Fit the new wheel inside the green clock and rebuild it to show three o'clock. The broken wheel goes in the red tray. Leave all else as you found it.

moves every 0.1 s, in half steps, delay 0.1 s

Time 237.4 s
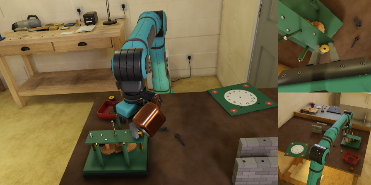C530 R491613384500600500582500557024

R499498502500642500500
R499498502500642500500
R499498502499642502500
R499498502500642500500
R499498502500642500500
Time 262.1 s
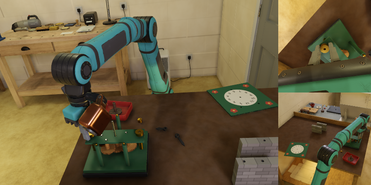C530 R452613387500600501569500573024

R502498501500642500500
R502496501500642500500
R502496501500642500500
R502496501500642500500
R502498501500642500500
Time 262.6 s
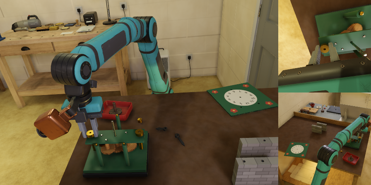C530 R452613387500600500598500480024

R500498500500642500500
R500498500500642500500
R500496500500642500500
R500496500500642500500
R500496500500642500500
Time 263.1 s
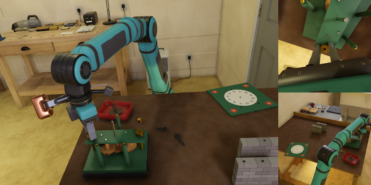C530 R452613387501600500534500406024

R500496500500642500500
R499496502500642500500
R499498502502642501500
R499498502500642500500
R499498502500642500500
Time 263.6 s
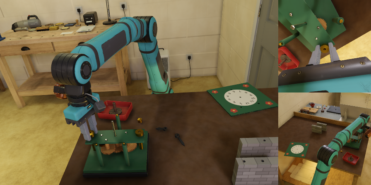C530 R452613386500600499438500421024

R499498502500642500500
R499496502500642500500
R501496503500628500500
R501496503500588500500
R501496503500546500500
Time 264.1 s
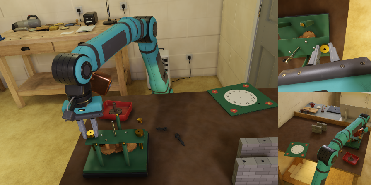C530 R452613386500600499400500503024

hold
hold
hold
R501496503500454500510
R501496503500410500507
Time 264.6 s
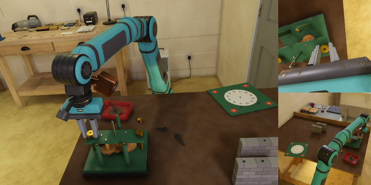C530 R452613386500600499400500506026

R501496503500372500500
R501498503500362500500
R501500503500358500500
R501498503500358500500
R502498501499358502500
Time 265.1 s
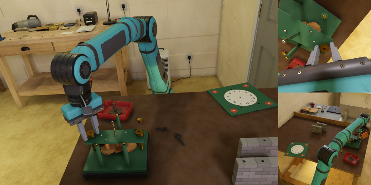C530 R452613387501600500438501422031

R502498501499358502500
R502498501499358502500
R501498503499358502500
R501496503500358500500
R501496503500358500500
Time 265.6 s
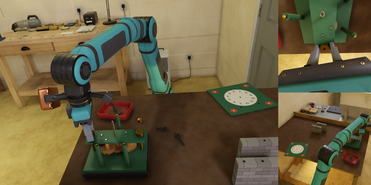C530 R452613387500600501534500406031

R501496503498358499500
R501498503498358499500
R501498503498358499500
R502498501500358500500
R502498501500358500500
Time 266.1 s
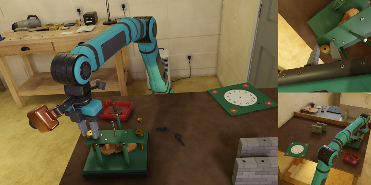C530 R452613387500600501598500480031

R502496501500358500500
R501496503498358499500
R501496503498358499500
R501498503500358500500
R501498503500358500500
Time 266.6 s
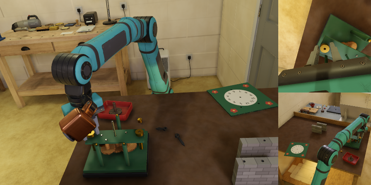C530 R452613387499600500569500573031

R502498501501358498500
R502496501501358498500
R502496501501358498500
R501498503500358500483
R501498503500386500500
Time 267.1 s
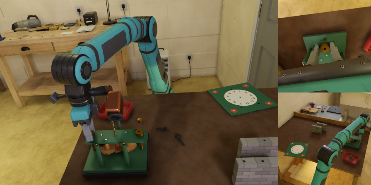C530 R452613387500600500474500597025

R501498503500430500500
hold
hold
R501498503500528500500
R501498503500572500500
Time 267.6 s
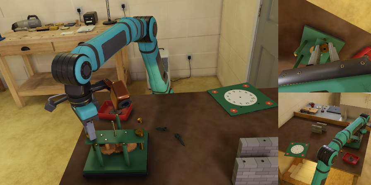C530 R452613386500600500448500586024

R501498503500612500500
R501498503500634500500
R501498503500640500500
R501498503500642500500
R501498503500642500500
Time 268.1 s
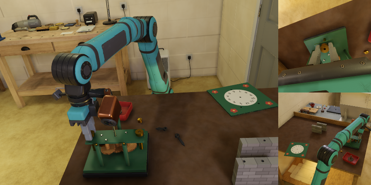C530 R452613387500600500543500590024

R502498501500642500500
R502498501500642500500
R502498501500642500500
R502498501500642500500
R502498501500642500500
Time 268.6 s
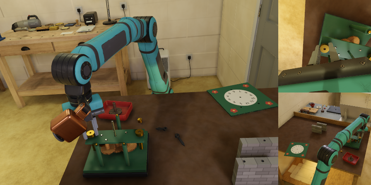C530 R452613387500600500598500520024

R502498501500642500500
R502498501500642500500
R502498501500642500500
R500498500500642500500
R500498500500642500500
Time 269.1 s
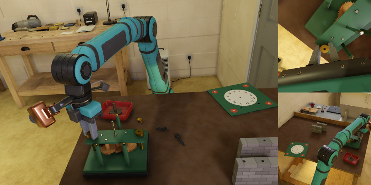C530 R452613387500600500569500427024

R500498500500642500500
R500498500500642500500
R499498502500642500500
R499498502500642500500
R499498502500642500500
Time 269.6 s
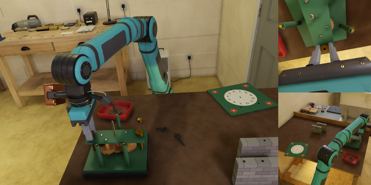C530 R452613387500600500474500403024

R499498502500642500500
R501498503500642500500
R501498503500642500500
R501498503500642500500
R501498503500630500500
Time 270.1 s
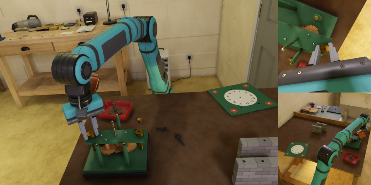C530 R452613386500600499404500471024

R501498503500588500500
R501498503500546500500
hold
hold
hold
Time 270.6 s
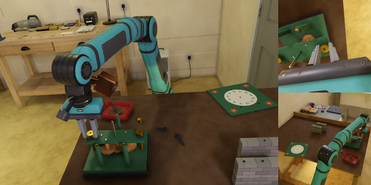C530 R452613386500600500401500510024

R501498503500454500510
R501498503500408500508
R501496503500372500500
R501496503500362500500
R502496501500358500500
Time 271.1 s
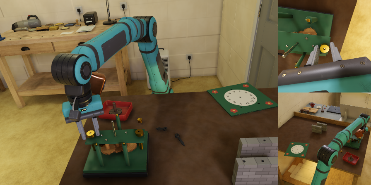C530 R452613387500600500412500453032

R502498501500358500500
R502498501500358500500
R501498503499358502500
R501498503499358502500
R501498503497358501500
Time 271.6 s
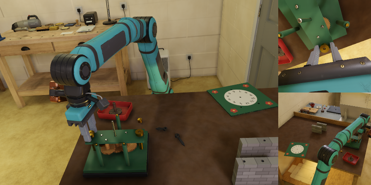C530 R452613387501600500494500400032

R501498503500358500500
R501496503500358500500
R501496503500358500500
R502496501498358499500
R502498501498358499500
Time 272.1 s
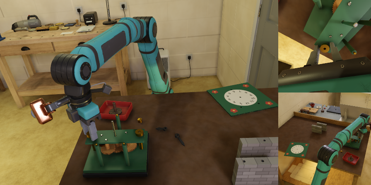C530 R452613387500600501582500443032

R502498501498358499500
R501498503500358500500
R501496503500358500500
R501496503500358500500
R501496503498358499500
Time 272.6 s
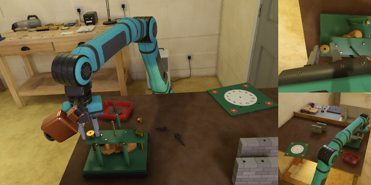C530 R452613387499600501592500540032

R501498503501358498500
R501498503501358498500
R502498501500358500500
R502498501500358500500
R502496501500358500500
